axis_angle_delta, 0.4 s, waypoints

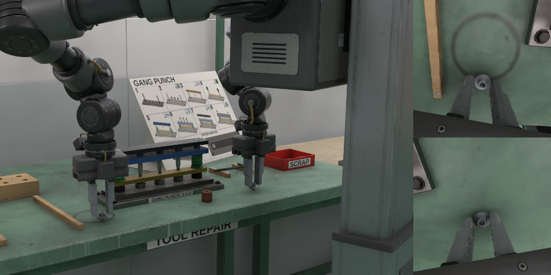R 288 -183 887, 0 0 -100, -29 -96 0, 23. L 423 229 888, 0 0 -100, -45 -89 0, 23. Base. Camera -500 1135 1293, 57 -80 -19, -81 -58 1

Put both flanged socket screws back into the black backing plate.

right position: 0.0 0.1 -0.1; gripper: 0.0
left position: 0.0 0.0 0.0; gripper: 0.0
base: 0.0 0.0 0.0
